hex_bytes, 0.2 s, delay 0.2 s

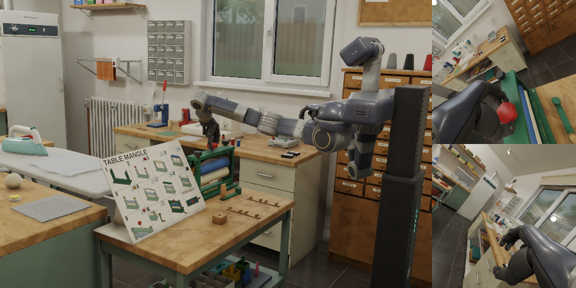R 461 363 2163, -32 81 48, -45 -58 67, 40, tips 15 19 124, 24 74 125, 6 74 125, -10 41 66, -22 39 59. L -4 423 1858, 1 100 0, -33 1 -94, 39, tips 16 -19 124, 24 -72 125, 6 -74 125, -10 -43 56, -22 -41 51. Base. Camera 644, 1 22 98, 100 -3 0

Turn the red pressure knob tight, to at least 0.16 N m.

8008008008008008009678008008008008008008008008008008008008008008007FA7FB7FE7F28024887AB7F682F8018037C88018007D780080281181C7FB80D80D800800800
